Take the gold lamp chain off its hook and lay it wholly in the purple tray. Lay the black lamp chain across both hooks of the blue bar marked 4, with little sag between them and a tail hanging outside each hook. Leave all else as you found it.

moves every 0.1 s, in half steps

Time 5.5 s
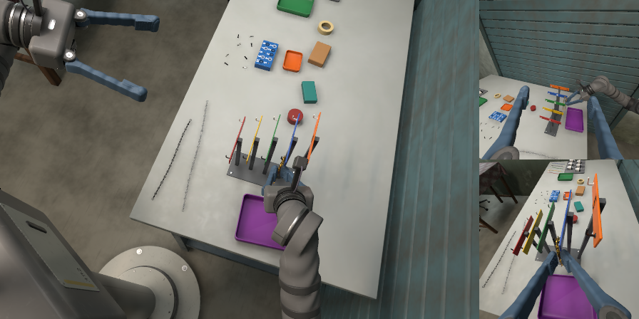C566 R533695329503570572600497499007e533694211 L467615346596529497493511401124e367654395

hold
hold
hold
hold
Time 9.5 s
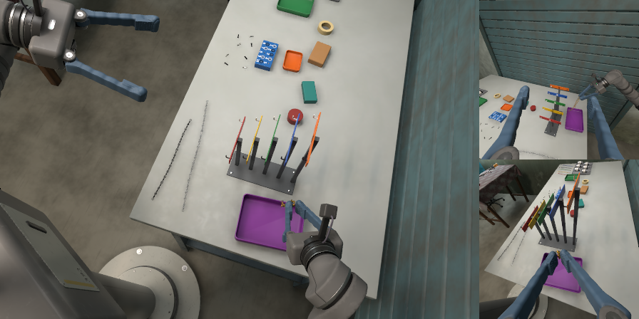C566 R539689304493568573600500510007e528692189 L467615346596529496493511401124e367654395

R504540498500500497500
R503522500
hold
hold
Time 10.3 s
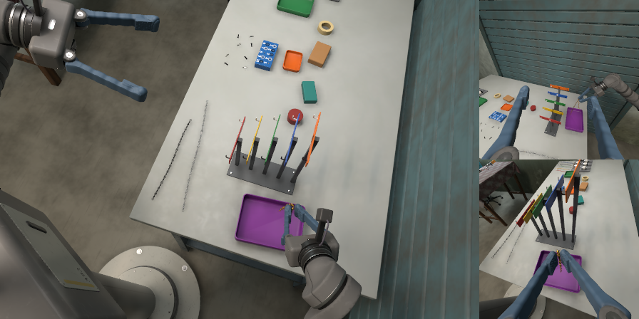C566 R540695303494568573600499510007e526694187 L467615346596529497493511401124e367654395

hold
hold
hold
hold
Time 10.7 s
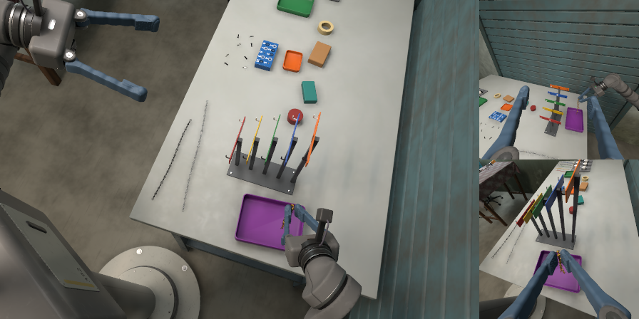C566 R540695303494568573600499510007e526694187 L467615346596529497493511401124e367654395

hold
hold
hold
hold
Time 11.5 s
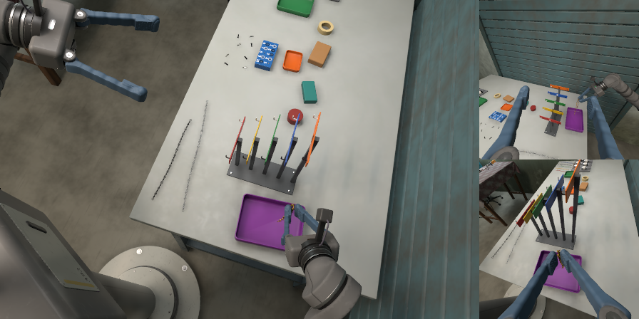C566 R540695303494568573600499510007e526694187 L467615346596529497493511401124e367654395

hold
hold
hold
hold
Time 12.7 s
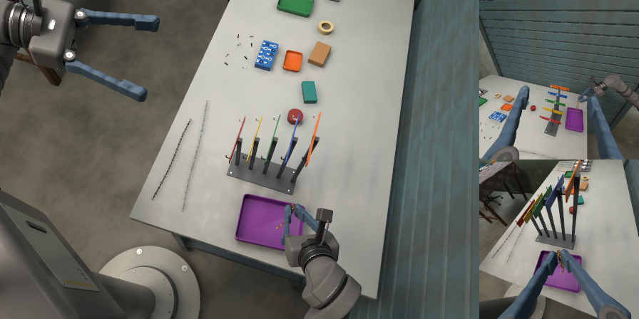C566 R540695303494568573600499510007e526694187 L467615346596529497493511401124e367654395

R492572501498502499500e468534490
R492586501e459542488
R486596502
R480598503498502499500
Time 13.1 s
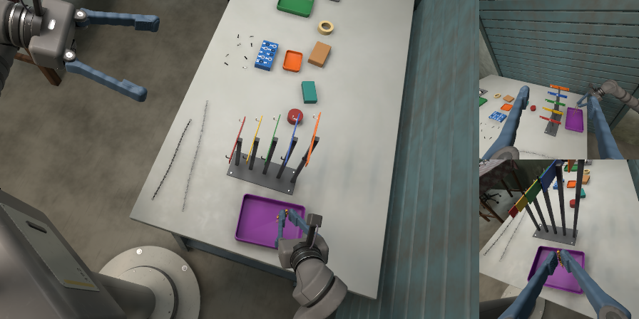C566 R538709304494568573600498509007e520701185 L467615346596529496493511401124e367654395

R472598505498504499500
R467596509
R460594508498504499500e449544496
R456590510e448542500
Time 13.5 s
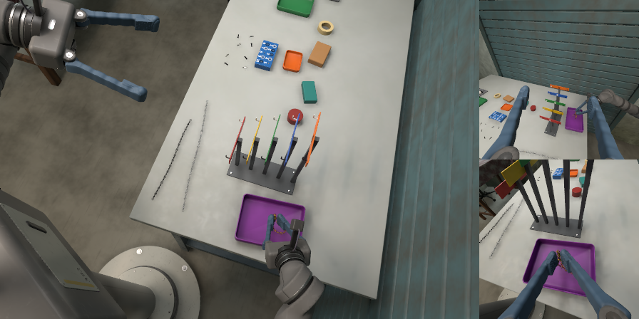C566 R533725305496569573600498508007e511708183 L467615346596529497493511401124e367654395

R457582509497504500500e450538501
R463572508e457532502
R474554506498502499500e467524501
R485538504498500499529
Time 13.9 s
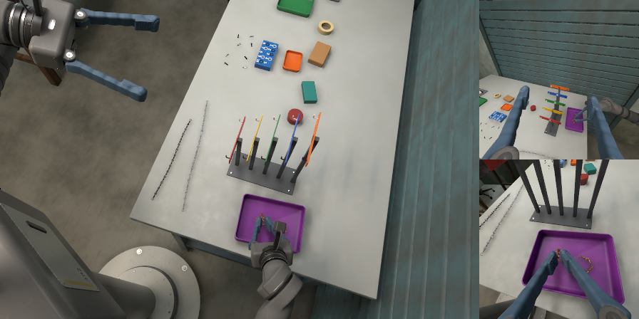C566 R527738307497570572600498506007e504714183 L467615346596529497493511401124e367654395

R494520501
hold
R498502499
hold
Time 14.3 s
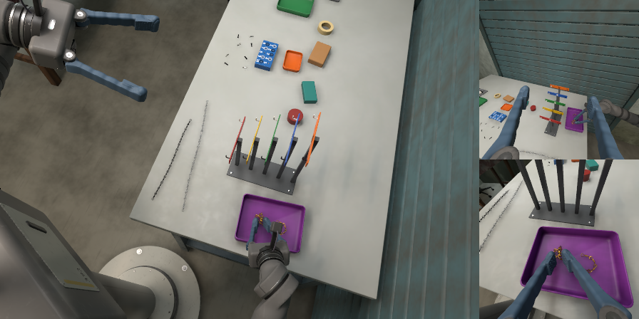C566 R526740307497570571600498506023e502715183 L467615346596529497493511401124e367654395

hold
hold
hold
hold
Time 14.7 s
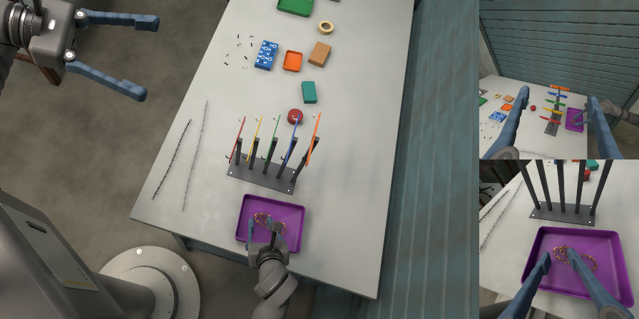C566 R526740307497570571600498506036e502715183 L467615346596529497493511401124e367654395

hold
R499484502 L509512501497498508500
R496468502 L518526503497494515500
R487450505502498501500 L528546505494490525500
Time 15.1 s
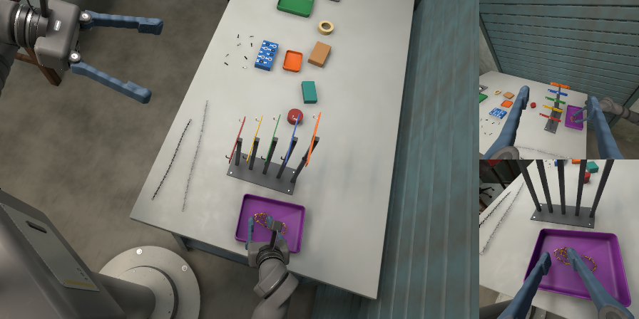C566 R526737307497570571600498506036e503714183 L469617347594534498494510401124e368652395

R474440506503496500500 L533562509494486533500
R452442513504490501500 L533578516493482537500
R434452517506486502500 L532592520494478540500
R418470523508482503500e491514516 L526604528495476538500
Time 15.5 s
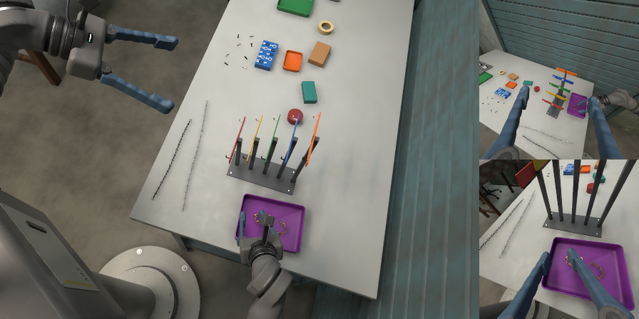C566 R517728309493568573599498512036e506712184 L475631349585553505503505400124e374646396

R407482527509480504500 L521614532495474538500
R402494528511480505500 L514620539496474537500
R399500529511480505500 L507624542497474532500
R400504527513480506500 L502626546498476530500
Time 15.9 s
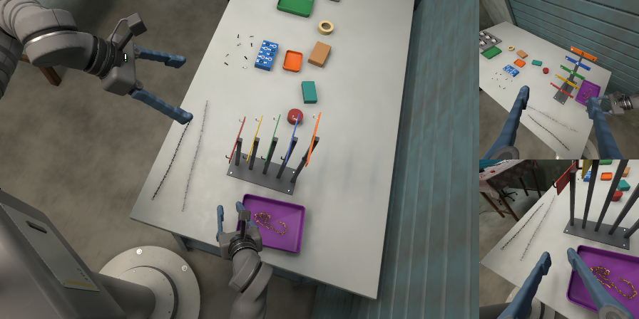C566 R501727314483563575597499523036e503716187 L477651356570569516517505402124e377645396

R399506529513480506500 L497626549498478528500
R400506527513482506500 L493626551497482525500
R400506527513482506500e453532518 L490626552495482521460
R400504527514484508500 L487624552494484518460
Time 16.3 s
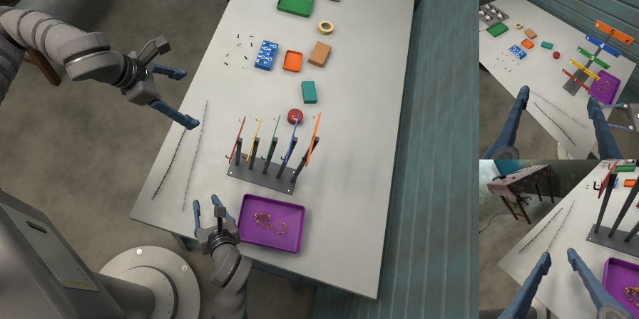C566 R484728319472557577594501533036e497721190 L476673365558579521527506404124e375651395

R400502527514484508500 L485622553496484517460e473556493
R398502526514486508500 L485622553496486517500
R399500524516486509500 L483622554495488514460
R399502524516488509500 L482622556494488513460
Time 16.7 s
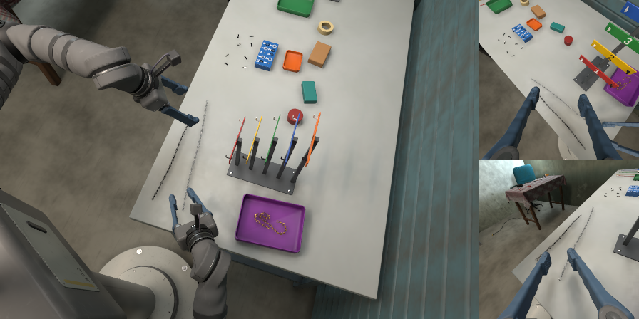C566 R466728323463549579591502541036e488726193 L474694374548585522534505406084e371660394

R399502524516490509500 L482620556495488511460
R399504524516492509500 L482620556493488510460
R401504523517496510500 L482620556494488508460
R405508521517500507500e403518495 L483618554493488507481
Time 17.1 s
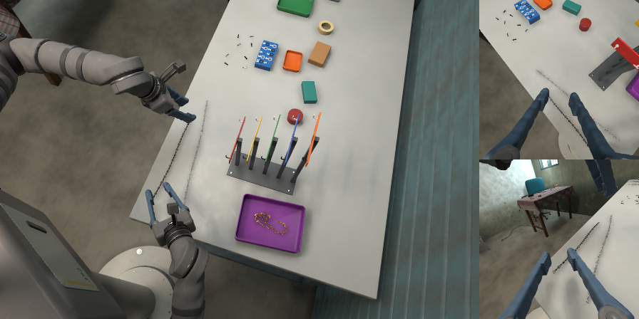C566 R450729327458539582589502545036e477730195 L471714384542588522540504409044e365669392

R413512519517506504500e393514488 L483616552494490505500
R434518514513512502500 L485604546493488503500
R453520511509516501500 L486590537496488499500
R477518505504514501500 L493564524498490496500
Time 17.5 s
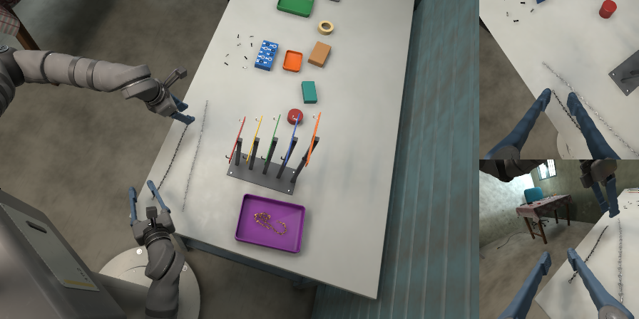C566 R439732330463532587592500539036e459731192 L469731391539590521546501411036e361676389

R489512502500510500500 L496542512500492497500
R497508500498506499500 L498520506
L500508503
hold
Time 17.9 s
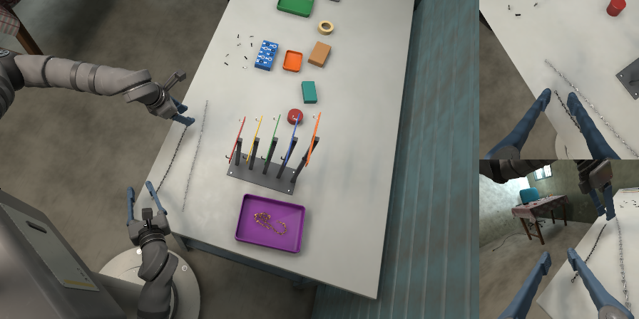C566 R438733330466533588593500536036e454731191 L468735392539589522549500413036e360679388

hold
hold
R518514503500504500500 L506512502
R534528504500506500500 L514526505
R544544504500508500500 L518542506
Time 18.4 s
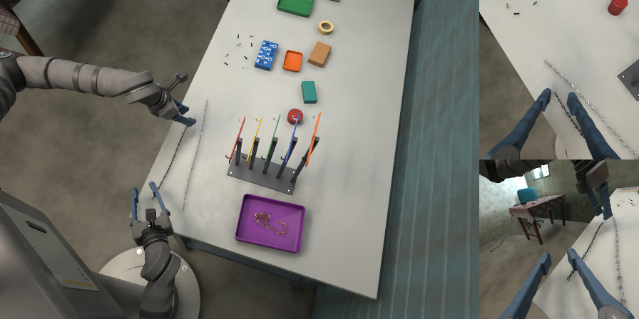C566 R441736330468533589594500534036e454731191 L470738393539589522549500413036e361680388

R542548503500508500500 L517548504
R530544502 L512544504
R516534502 L505532503
L502518501
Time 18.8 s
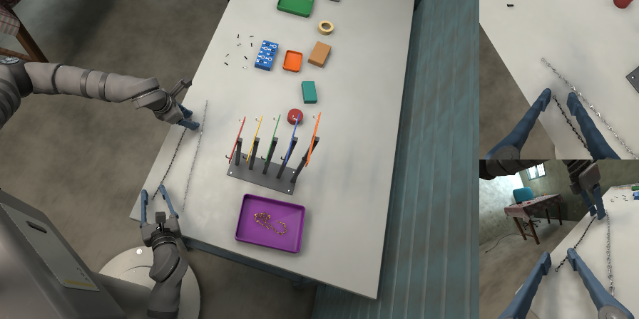C566 R446743331471533590595500531036e456731190 L471745393539589522549500413036e363683386

L500508500
R500502500
R500500500500500500464 L500500500500500500464
L500500500
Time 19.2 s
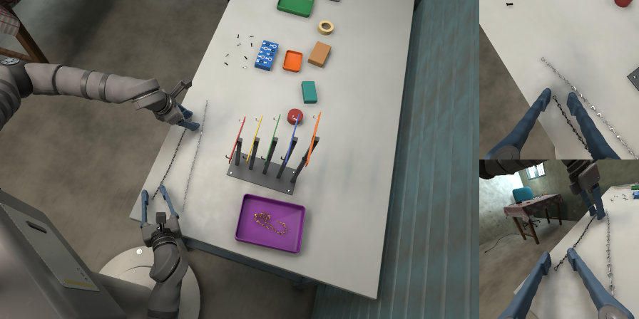C566 R446744331471533590595500531036e456731189 L471745393539589522549500413036e363684386

hold
hold
hold
hold
